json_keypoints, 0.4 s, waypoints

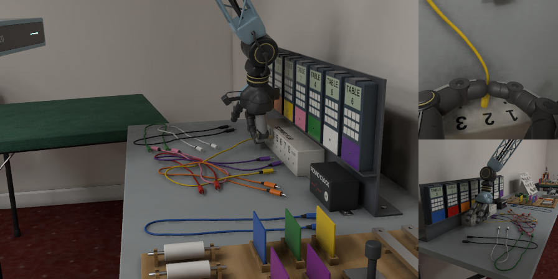R 773 198 27, -3 28 -96, -26 93 27, 0, tips 0 -13 159, 30 116 164, 0 8 161, -30 116 164. Base. Camera 705 -1193 411, -5 96 -27, 100 4 -3
{"arm": {"points": [776.2, 164.8, 142.2, 775.5, 188.8, 24.2, 770.2, 207.3, 29.7], "thumb": [0.0, -12.7, 159.0], "index": [30.3, 116.2, 163.9], "middle": [0.0, 8.3, 160.6], "ring": [-30.3, 115.7, 163.8]}, "base": [0.0, 0.0, 0.000]}

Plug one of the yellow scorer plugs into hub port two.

{"arm": {"points": [774.7, 164.5, 142.2, 775.5, 188.8, 24.3, 770.2, 207.3, 29.7], "thumb": [0.0, -4.7, 154.0], "index": [30.3, 116.1, 164.0], "middle": [0.0, -2.7, 154.6], "ring": [-30.3, 113.4, 165.8]}, "base": [-0.3, 0.0, 0.000]}
